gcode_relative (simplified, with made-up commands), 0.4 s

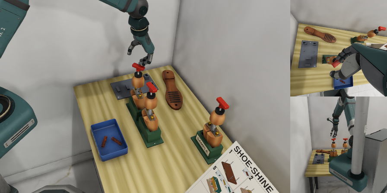R 563 -230 1095, -1 54 -84, 21 -82 -53, 44, tips 15 18 124, 21 76 125, 4 77 126. Base. Camera -188 -633 1687, 65 31 -69, 46 -89 4

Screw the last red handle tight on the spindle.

G91 G1 X-1.8 Y-5.9 Z-5.0 A-19.0 B-2.0 C39.8 S44.1
